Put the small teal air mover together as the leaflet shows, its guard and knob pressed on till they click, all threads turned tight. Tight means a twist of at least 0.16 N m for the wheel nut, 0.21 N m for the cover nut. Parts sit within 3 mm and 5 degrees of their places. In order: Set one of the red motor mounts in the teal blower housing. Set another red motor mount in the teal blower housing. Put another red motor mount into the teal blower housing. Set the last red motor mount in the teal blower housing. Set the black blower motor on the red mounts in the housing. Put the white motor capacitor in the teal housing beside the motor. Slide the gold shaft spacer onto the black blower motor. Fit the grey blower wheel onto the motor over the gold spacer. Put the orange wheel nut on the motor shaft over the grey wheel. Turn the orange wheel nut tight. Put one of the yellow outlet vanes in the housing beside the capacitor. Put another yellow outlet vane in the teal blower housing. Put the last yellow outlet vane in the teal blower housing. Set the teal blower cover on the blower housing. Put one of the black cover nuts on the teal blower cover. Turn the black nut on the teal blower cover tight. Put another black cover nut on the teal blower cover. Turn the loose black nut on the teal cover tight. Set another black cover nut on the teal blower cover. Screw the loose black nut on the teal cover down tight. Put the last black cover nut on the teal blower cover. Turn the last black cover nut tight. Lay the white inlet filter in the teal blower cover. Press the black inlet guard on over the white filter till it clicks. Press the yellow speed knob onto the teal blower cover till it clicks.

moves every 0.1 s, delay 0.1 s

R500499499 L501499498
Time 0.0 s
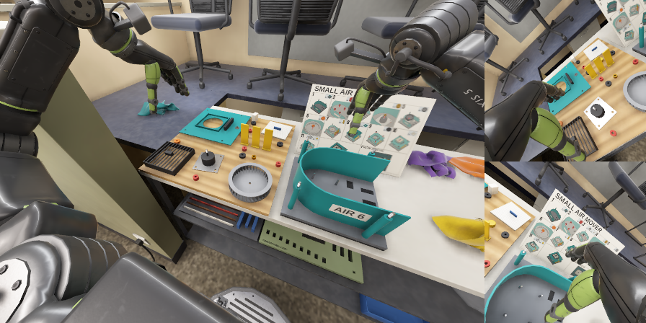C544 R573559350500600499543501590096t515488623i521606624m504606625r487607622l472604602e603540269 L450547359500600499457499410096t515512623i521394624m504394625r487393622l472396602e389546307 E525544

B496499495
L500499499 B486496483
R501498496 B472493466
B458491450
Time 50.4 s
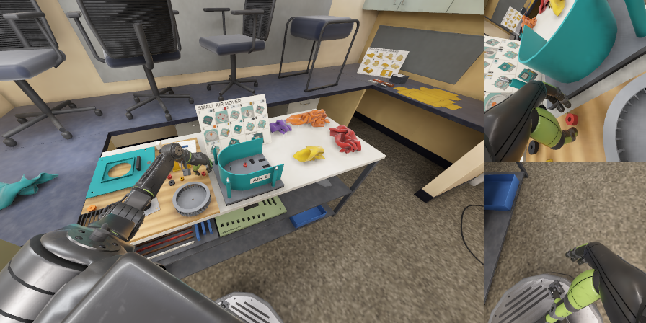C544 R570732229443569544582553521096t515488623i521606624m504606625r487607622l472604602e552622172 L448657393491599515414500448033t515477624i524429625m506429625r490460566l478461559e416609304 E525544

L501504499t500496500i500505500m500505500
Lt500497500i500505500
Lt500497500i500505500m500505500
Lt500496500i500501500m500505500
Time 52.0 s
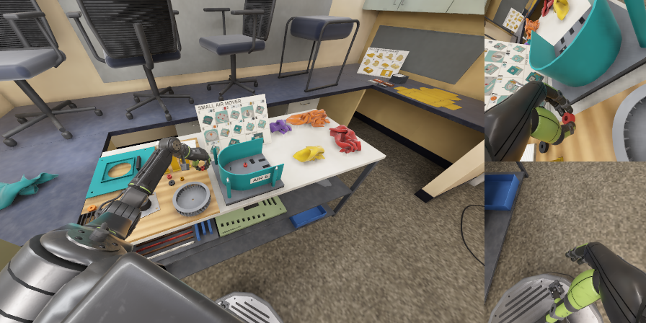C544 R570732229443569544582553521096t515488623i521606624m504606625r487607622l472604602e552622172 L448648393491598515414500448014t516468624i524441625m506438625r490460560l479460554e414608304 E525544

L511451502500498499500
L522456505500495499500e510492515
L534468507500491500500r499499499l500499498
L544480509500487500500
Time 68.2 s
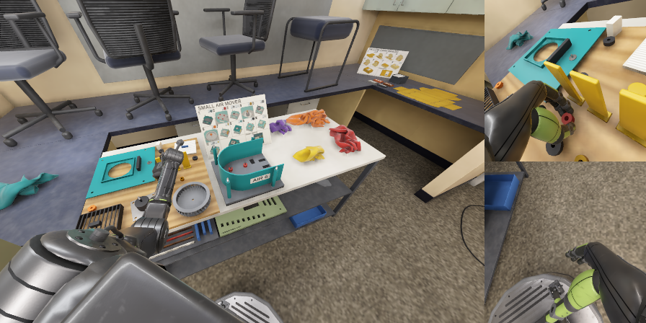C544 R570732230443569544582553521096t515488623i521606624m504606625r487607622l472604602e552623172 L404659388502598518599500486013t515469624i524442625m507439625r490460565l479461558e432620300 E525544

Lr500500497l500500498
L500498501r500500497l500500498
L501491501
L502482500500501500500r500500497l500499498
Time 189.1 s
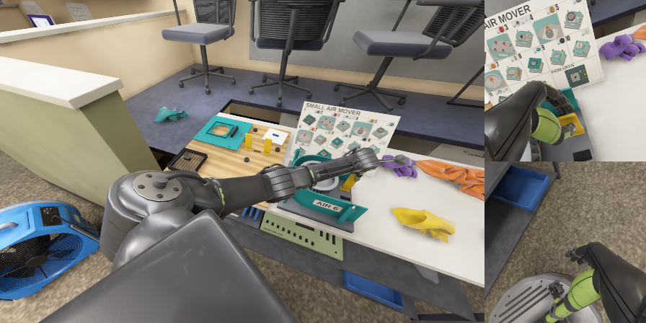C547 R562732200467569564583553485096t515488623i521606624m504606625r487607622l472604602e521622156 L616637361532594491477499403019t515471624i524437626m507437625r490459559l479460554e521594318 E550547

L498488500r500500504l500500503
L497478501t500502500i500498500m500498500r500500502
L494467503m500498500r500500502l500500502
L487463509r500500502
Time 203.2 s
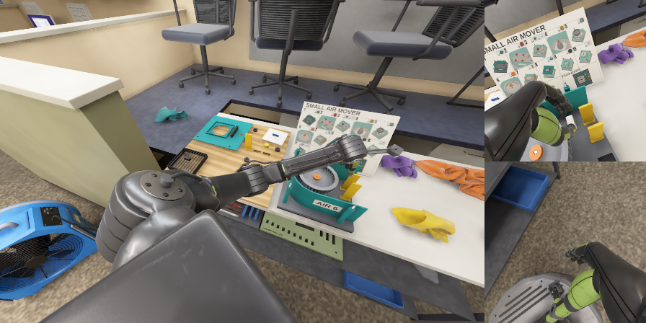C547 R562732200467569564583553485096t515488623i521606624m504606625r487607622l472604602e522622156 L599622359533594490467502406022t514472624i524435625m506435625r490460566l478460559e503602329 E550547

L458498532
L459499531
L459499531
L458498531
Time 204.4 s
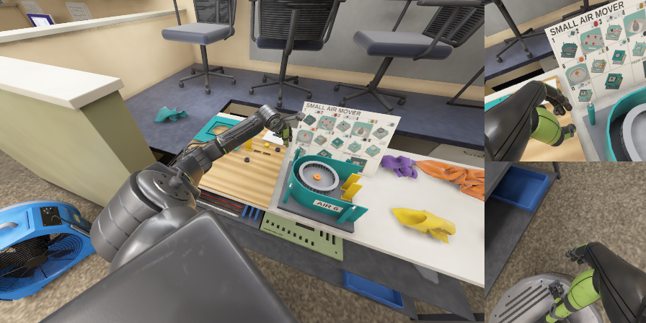C547 R562732200467569564583553485096t515488623i521606624m504606625r487607622l472604602e522622155 L546621398533594489466501406022t514472624i524435625m506435625r490460566l478460559e459597343 E550547

L459499531
L458499531
L459498531
L459498531
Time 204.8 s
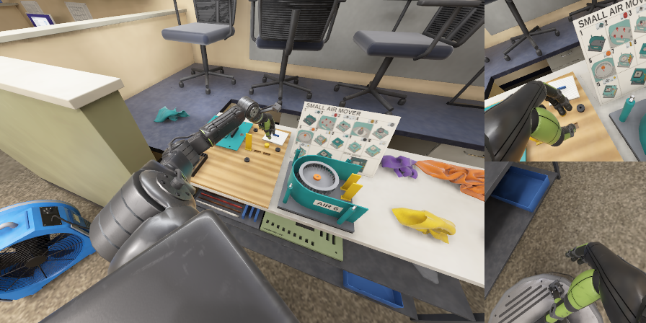C547 R562732200467569564583553485096t515488623i521606624m504606625r487607622l472604602e522622155 L529620412533594489465501406022t514472624i524435625m506435625r490460566l478460559e450592344 E550547

L460499530
L462502528
L467507525500500501500
L478513516
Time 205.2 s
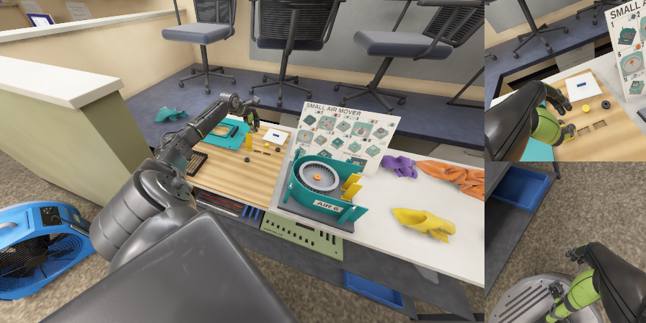C547 R562732200467570564583553485096t515488623i521606624m504606625r487607622l472604602e522622155 L511620425533594489465501406022t514472624i524435625m506435625r490460566l478460559e446588345 E550547

L491518506
L499515500
hold
hold
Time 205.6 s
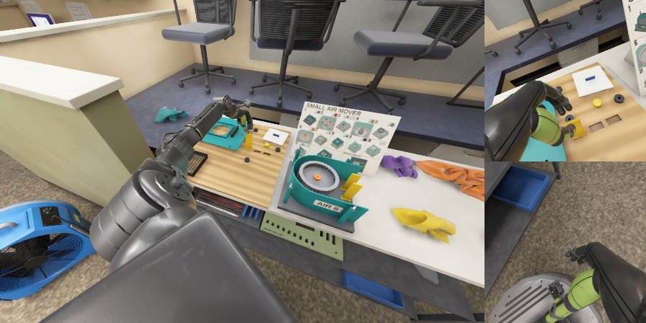C547 R562732200467570564583553485096t515488623i521606624m504606625r487607622l472604602e522622155 L506627429533594488465500406022t514472624i524435625m506435625r490460566l478460559e447588345 E550547

hold
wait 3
L502499499
hold
L502499499
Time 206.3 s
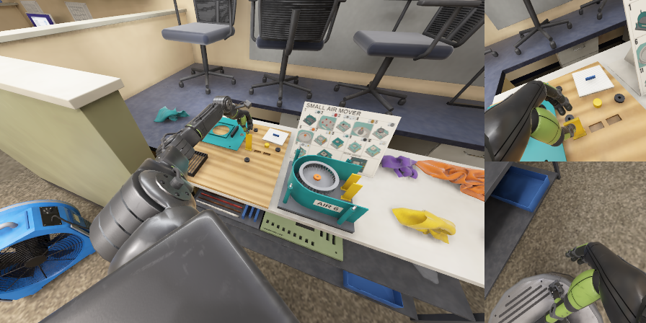C547 R562732200467570564583553485096t515488623i521606624m504606625r487607622l472604602e522622155 L506627429532594488465501406022t514472624i524435625m506435625r490460566l478460559e447588345 E550547

hold
hold
L502507498
L503515498
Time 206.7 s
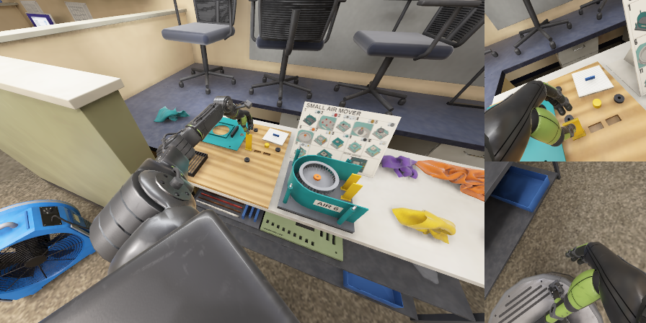C547 R562732200467570564583553485096t515488623i521606624m504606625r487607622l472604602e522622155 L506627429533594488465501406022t514472624i524435625m506435625r490460566l478460559e447588345 E550547

L502518498
L501515499t501495500i500505500m500505500
L501511499
L501508499i500505500m500505500
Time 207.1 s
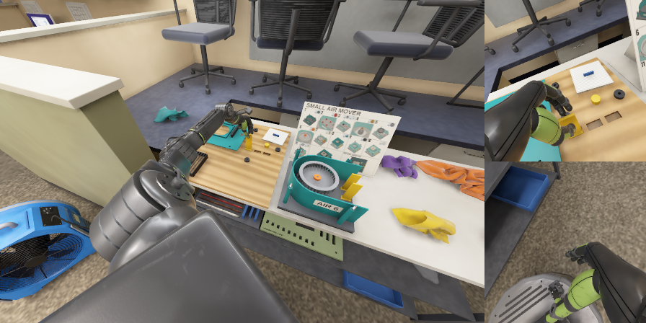C547 R562732200467570564583553485096t515488623i521606624m504606625r487607622l472604602e522622155 L507635429533594488465501406018t515470624i524437625m506437625r490460566l478460559e449591344 E550547

L500504499t500496500i500505500m500505500
Lt500497500i500505500m500505500
Lt500496500i500505500m500505500
Lt500496500i500505500m500505500
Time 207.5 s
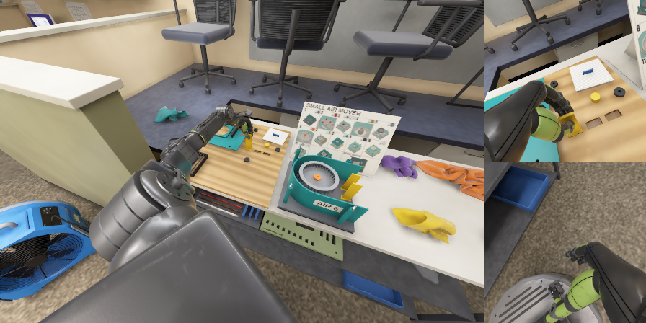C547 R562732200467570564583553485096t515488623i521606624m504606625r487607622l472604602e522622155 L507637429533594488465501406007t515465624i524443626m506443625r490460566l478460559e449592344 E550547

Lt500496500i500505500m500505500
Lt500499499i500501499m500501499
Lt500494498i499502499m500502498r500500499l501500499
Lt501489496i499503498m500503497r500500497l501500497
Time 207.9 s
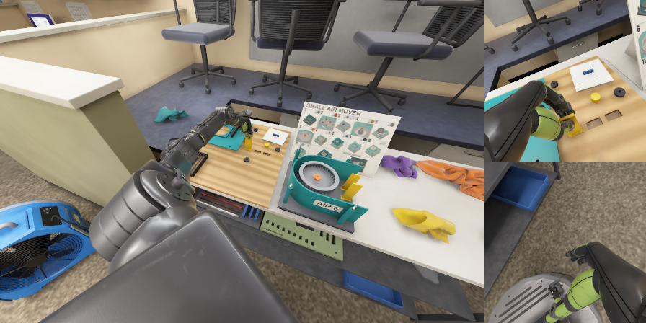C547 R562732200467569564583553485096t515488623i521606624m504606625r487607622l472604602e522622155 L507637429533594488465501406004t515465625i524446626m506446626r490460566l478460559e449592344 E550547

L501498500
L501492499t501490497i499505498m499505498r500500497
L500484499r500500497l500500498
L500474499l500500498
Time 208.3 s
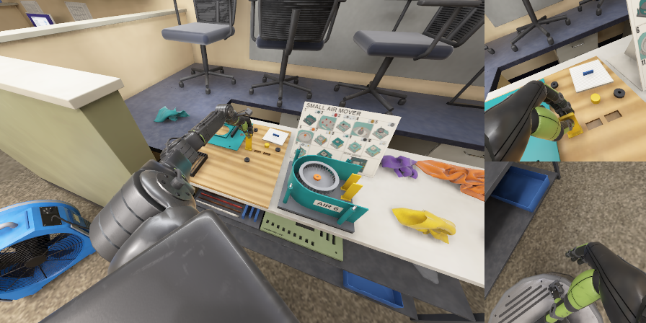C547 R562732200467570564583553485096t515488623i521606624m504606625r487607622l472604602e522622155 L507636429533594488465501406002t515462624i524446625m506445625r490460563l479460556e449592344 E550547

L501464499r500500497l501499498
L503454498r500500497l501499498
L506447495
L513449488r500499497l500500498
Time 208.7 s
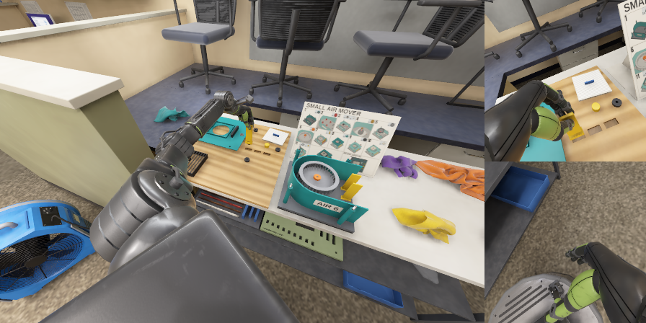C547 R562732200467570564583553485096t515488623i521606624m504606625r487607622l472604602e522622155 L507619428532594489465501406002t515462624i524446625m506446625r491460559l479459554e447587345 E550547

L521455481
L530467473499500501500
L537479466r499499499l500499499
L541489463499501500500e508503501
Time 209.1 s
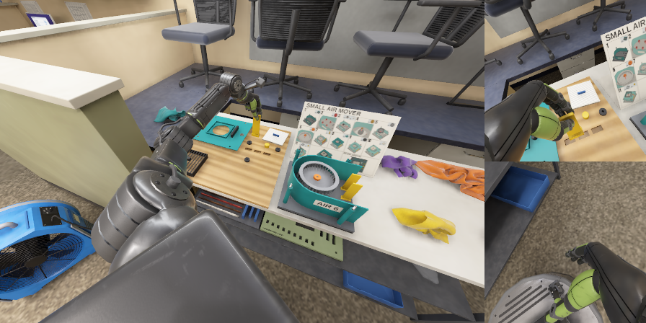C547 R562732200467570564583553485096t515488623i521606624m504606625r487607622l472604602e522622155 L517602419532594488465500406002t515462624i524446625m506446625r491459557l479460552e447583348 E550547

L542495463
L542496463r500499499
L542497462499501500500
L541497462
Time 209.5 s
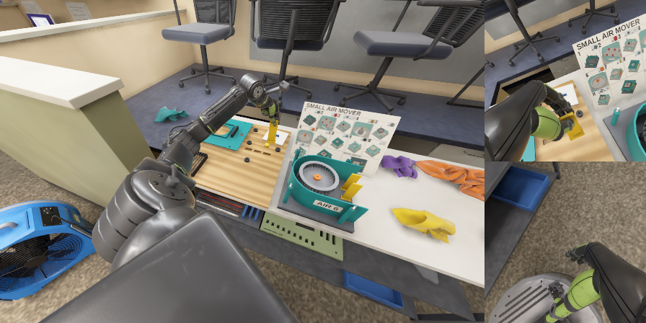C547 R562732200467570564583553485096t515488623i521606624m504606625r487607622l472604602e522622155 L535600404531594488465500406002t515462624i524446625m506446625r490458556l479458551e452585348 E550547

L541497462500501500500
L541497462500502500500
L542496462
L541497462
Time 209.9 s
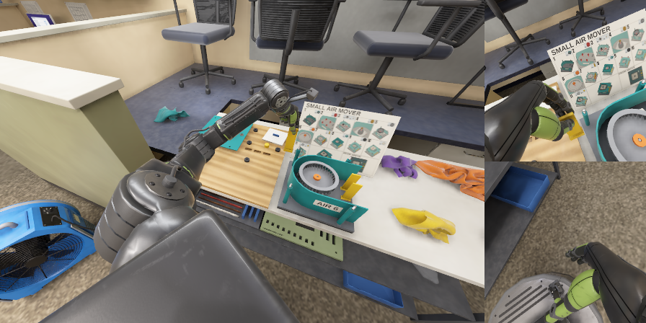C547 R562732200467570564583553485096t515488623i521606624m504606625r487607622l472604602e522622155 L552600388531594487463499407002t515462624i524446625m506446625r490458556l479458551e463589348 E550547

L541497462499501501500
L541497462
L541497462
L540497462e537499492
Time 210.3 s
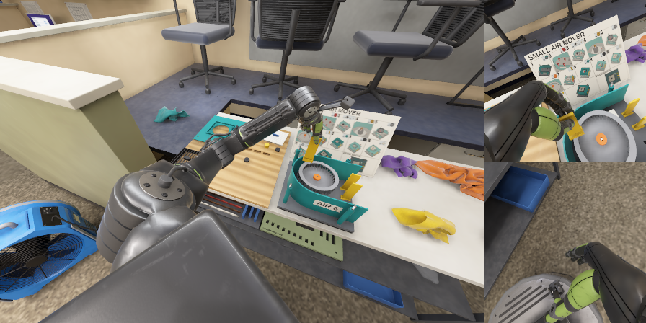C547 R562732200467569564583553485096t515488623i521606624m504606625r487607622l472604602e522622156 L567599374530594486463498407002t515462624i524446625m506446625r490458556l479458551e478591346 E550547

L540497463
L540497463500501500500
L540497462
L540499463
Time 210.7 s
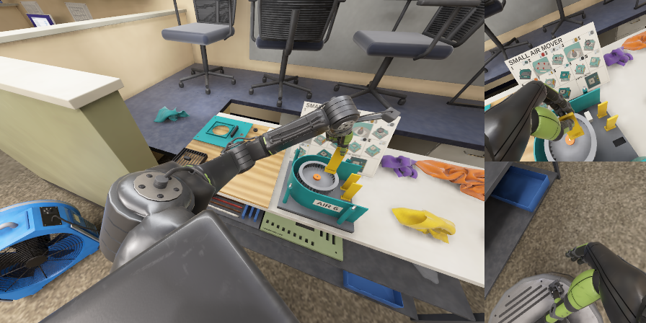C547 R562732200467569564583553485096t515488623i521606624m504606625r487607622l472604602e522622156 L587599357530594485462497408002t515462624i524446625m506446625r490458556l479458551e495591341 E550547

L539504463
L535514466500501500500
L530525471e521504481
L521538480
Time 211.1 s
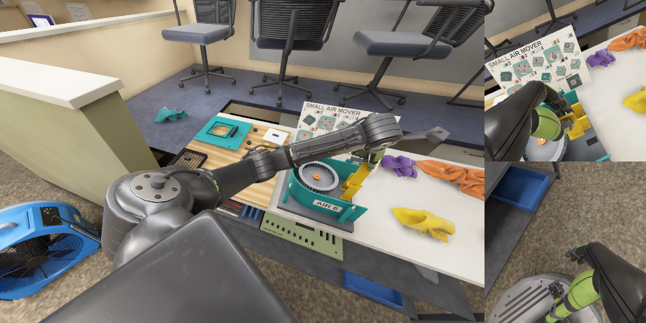C547 R562732200467569564583553485096t515488623i521606624m504606625r487607622l472604602e522622156 L603603342529595485461497408002t515462624i524446625m506446625r490458556l479458551e510590333 E550547

L512547488
L504550494
L500546498
L499537500
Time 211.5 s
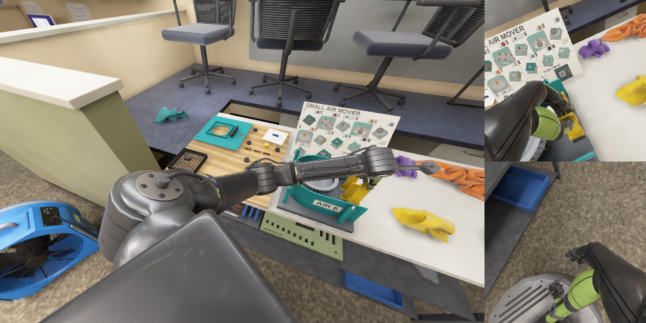C547 R562732200467569564583553485096t515488623i521606624m504606625r487607622l472604602e522622156 L608621337529595485461497408002t515462624i524446625m506446625r490458556l479458551e511597326 E550547

L499526500
L498513500
hold
hold
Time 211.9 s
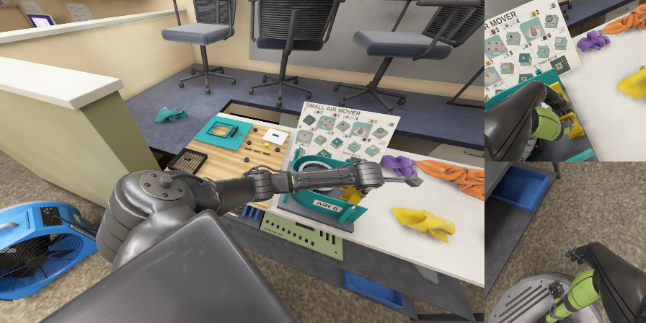C547 R562732200467569564583553485096t515488623i521606624m504606625r487607622l472604602e522622156 L608633337529594485461497408002t515462624i524446625m506446625r490458556l479458551e509602323 E550547

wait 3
L499499501
L498499501
hold
hold
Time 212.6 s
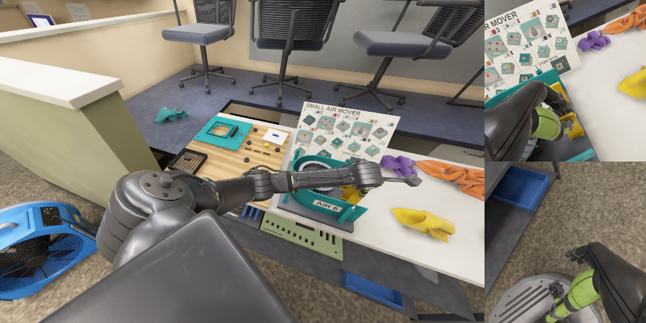C547 R562732200467569564583553485096t515488623i521606624m504606625r487607622l472604602e522622156 L608633337529594485461497408002t515462624i524446625m506446625r490458556l479458551e509602324 E550547

hold
L497499500501499498500
L495500499502498497500e493504503
L495501499502499497500
L497502499
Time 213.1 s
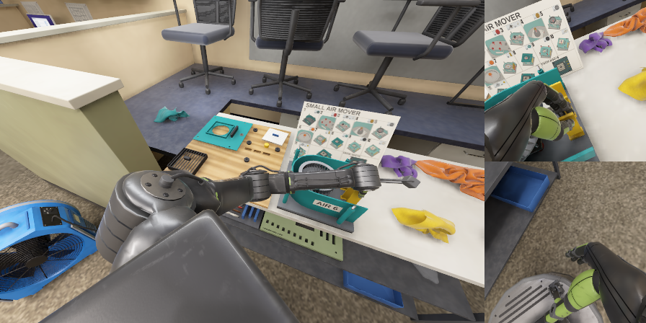C547 R562732200467569564583554485096t515488623i521606624m504606625r487607622l472604602e522622156 L607633337532594487463500407002t515462624i524446625m506446625r490458556l479458551e507603324 E550547

L498501499501500499500
L499500500
hold
hold
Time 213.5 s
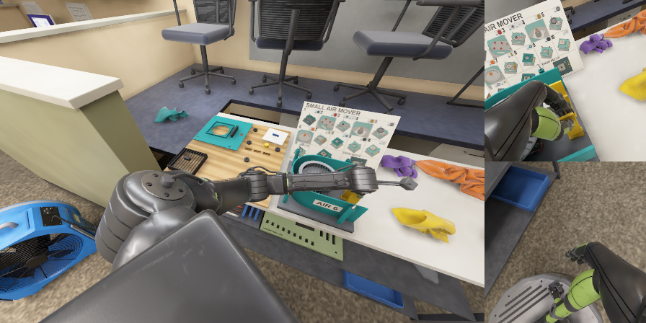C547 R562732200467569564583553485096t515488623i521606624m504606625r487607622l472604602e522622156 L607634337533594488463502407002t515462624i524446625m506446625r490458556l479458551e506604324 E550547

hold
L500499500500499500500
hold
L500501500
L499503500
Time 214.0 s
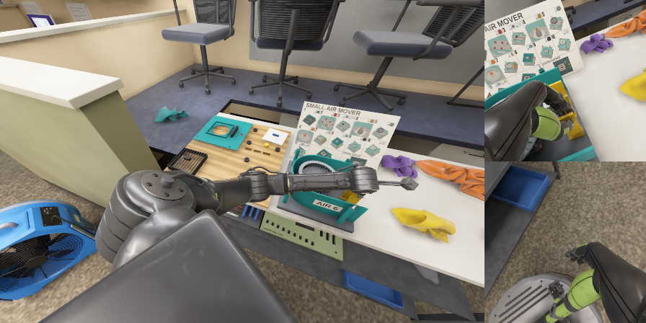C547 R562732200467569564583553485096t515488623i521606624m504606625r487607622l472604602e522622156 L607634337533594489464501407002t515462624i524446625m506446625r490458556l479458551e506603324 E550547

L499505500
L499505500
L499505500
L499505500
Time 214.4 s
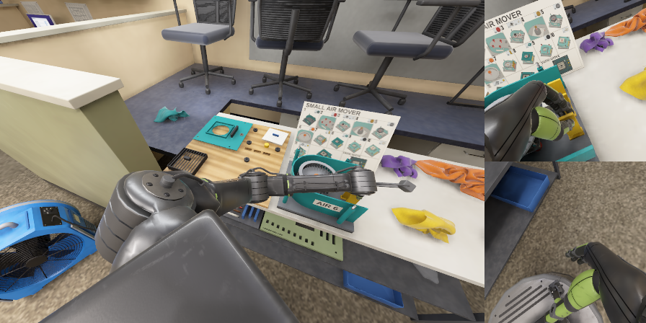C547 R562732200467569564583553485096t515488623i521606624m504606625r487607622l472604602e522622156 L607636337533594489464501407002t515462624i524446625m506446625r490458556l479458551e506604324 E550547

L499504500
L499502500
L498502500t500491497i499506498r500499500
L499499500
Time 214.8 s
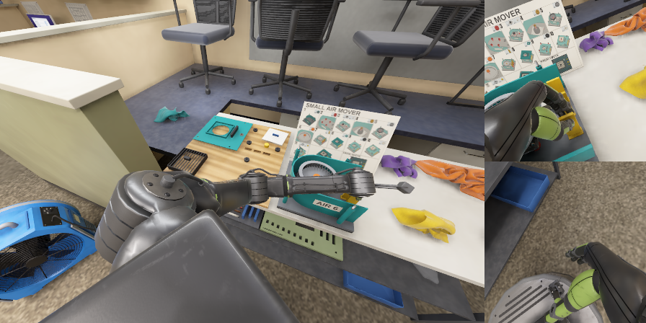C547 R562732200467569564583553485096t515488623i521606624m504606625r487607622l472604602e522622156 L607637337533594489464502407002t515462624i524446625m506446625r490458556l479458551e506605323 E550547

L499499501
hold
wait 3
Lt500493498i499504499m500504499
Lt500498500i500501500m500501500
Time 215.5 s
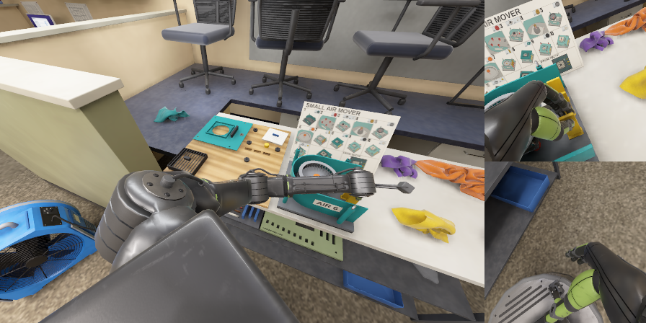C547 R562732200467569564583553485096t515488623i521606624m504606625r487607622l472604602e522622156 L607637337533594489464502407002t515463624i524446626m506446626r490457556l479458551e506605323 E550547

Lt500501500i500499500m500499500
Lt500503500i500496500m500496500
Lt500505500i500493500m500493500
Lt500507500i500491500m500492500r500502504l500502504
L499499500t500504500i500494500r500501503l500501503
Lr500502507l500502506
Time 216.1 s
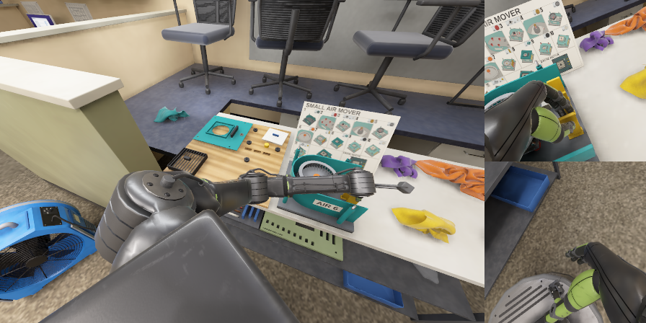C547 R562732200467569564583553485096t515488623i521606624m504606625r487607622l472604602e522622156 L607637337533594489464501407014t515468624i524439626m506439626r490458557l479459552e506605323 E550547

L499496500
L499488500r500500504l501501504
L498478501t500507500i500493500m501493500r500500502
L493467503t500510500i500490500m501490500r500500502l500500502
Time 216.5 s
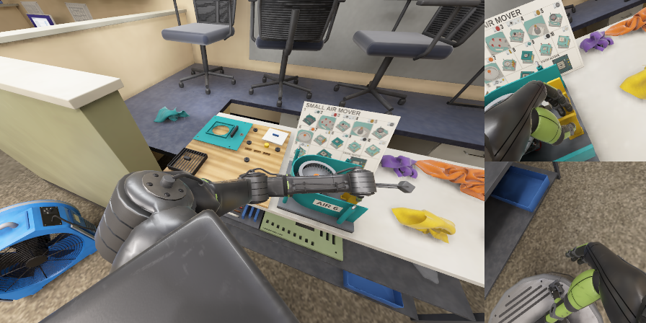C547 R562732200467569564583553485096t515488623i521606624m504606625r487607622l472604602e522622156 L607636337533594489464501407018t515470624i524436626m506436626r490459564l478461558e506604323 E550547

L485460507500502501500l500500501
L473465514500507503500
L461474521499511504500e470491528
L455480524499512505500e463491529
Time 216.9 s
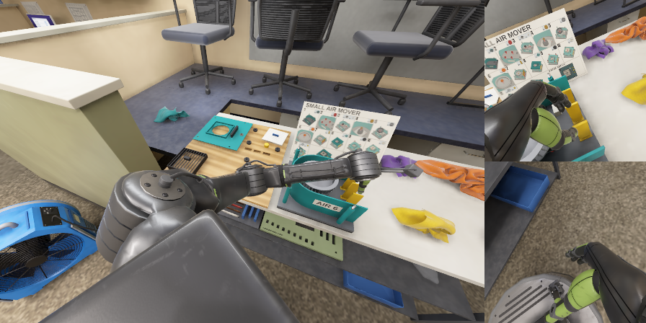C547 R562732200467569564583554485096t515488623i521606624m504606625r487607622l472604602e521622156 L603623339532594488461501408037t515479624i524427626m507427626r490459565l479461559e503601329 E550547

L454482525500512505500e461490526
L454484524500511505500e460489523
L454484524499511505500
L454485524499512505500
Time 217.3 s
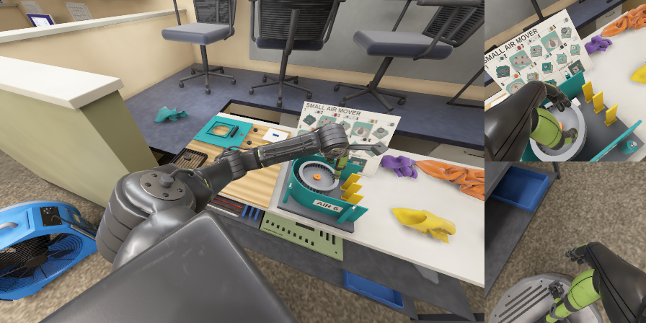C547 R562732200467569564583553485096t515488623i521606624m504606625r487607622l472604602e522622155 L582614350522596483445498417038t515480624i524427626m507426626r490459565l479461559e487597340 E550547

L455484524500512505500
L458484522500511505500
L461486520499510504500
L469489516499508503500
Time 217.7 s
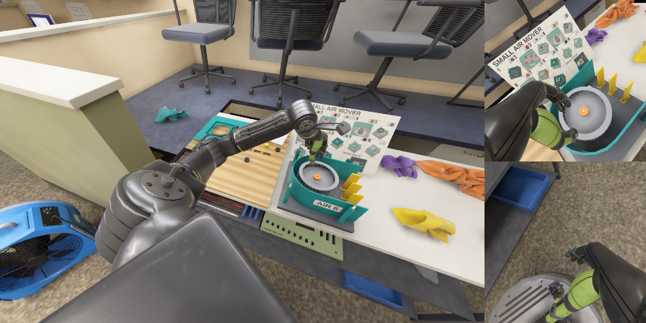C547 R562732200467569564583553485096t515488623i521606624m504606625r487607622l472604602e522622155 L564608359513597480433494426038t515480624i524427626m507426626r490459565l479461559e471591347 E550547

L478492511500505503500
L490495505
L497498501500501501500
hold
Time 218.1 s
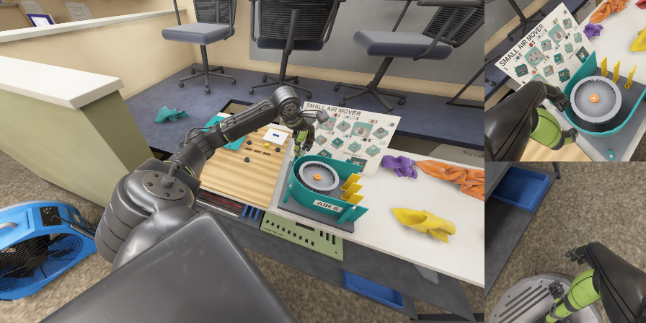C547 R562731200467569564583553485096t515488623i521606624m504606625r487607622l472604602e522622155 L552604365507597479426490433038t515480624i524427626m507426626r490459565l479461559e463587349 E550547

hold
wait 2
L501500499
hold
hold
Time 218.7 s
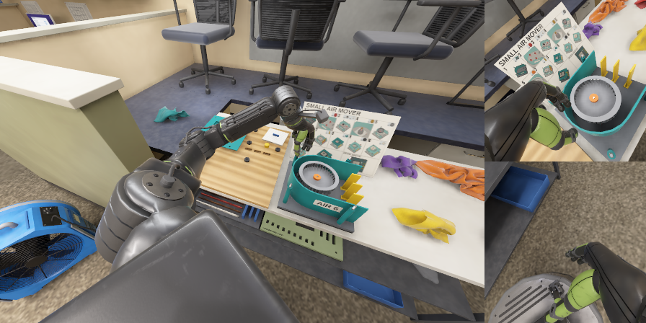C547 R562732200467569564583553485096t515488623i521606624m504606625r487607622l472604602e522622155 L552604364506597478426490434038t515480624i524427626m507426626r490459565l479461559e463587349 E550547

hold
Lt500501501i500498501
Lt500509502i499490502m499494501r500502505l500500502
Lt500520501i498480501m499483501r499498529l502504514
Lt500527499i497473498m498476501r497470552l499488540
Lt500524497m498476500r495441550l494454546
Li499487497m498482498r497442528l492433527
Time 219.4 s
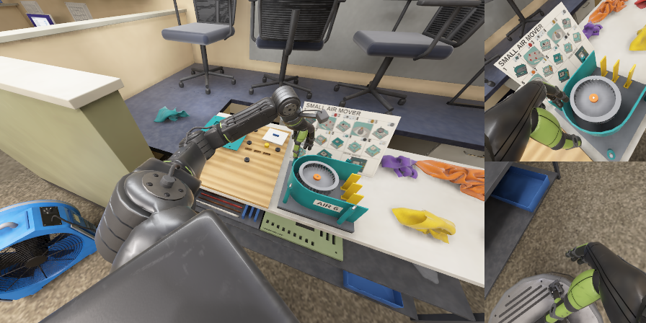C547 R562732200467569564583553485096t515488623i521606624m504606625r487607622l472604602e522622155 L552604364506597478426490434073t515498626i522407627m506411627r489458595l480464576e463587349 E550547

Lr500461505l492446504
Lr501482498l499476494
Lr501491498l500492496
B501504497
